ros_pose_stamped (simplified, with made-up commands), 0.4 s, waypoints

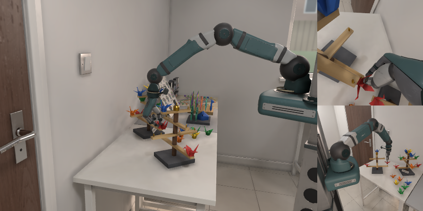R 563 305 139, -28 -48 -83, 46 69 -56, 0, tips 15 37 124, 17 54 126, 7 43 69. Base. Camera -158 1197 506, 61 -76 -23, -77 -64 3
pose: {position: {x: 0.5632, y: 0.3050, z: 0.1386}, orientation: {x: -0.270, y: -0.917, z: 0.284, w: 0.069}}
gripper: {position: 0.0000}
thumb: {thumb_x: 0.0151, thumb_y: 0.0368, thumb_z: 0.1243}
index: {index_x: 0.0167, index_y: 0.0542, index_z: 0.1256}
middle: {middle_x: 0.0065, middle_y: 0.0435, middle_z: 0.0693}
base: {forward: 0.0000, left: 0.0000, turn_left: 0.000}

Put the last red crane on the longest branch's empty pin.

pose: {position: {x: 0.5663, y: 0.3121, z: 0.1285}, orientation: {x: -0.220, y: -0.931, z: 0.285, w: 0.051}}
thumb: {thumb_x: 0.0160, thumb_y: 0.0399, thumb_z: 0.1241}
index: {index_x: 0.0165, index_y: 0.0513, index_z: 0.1245}
middle: {middle_x: 0.0065, middle_y: 0.0434, middle_z: 0.0697}
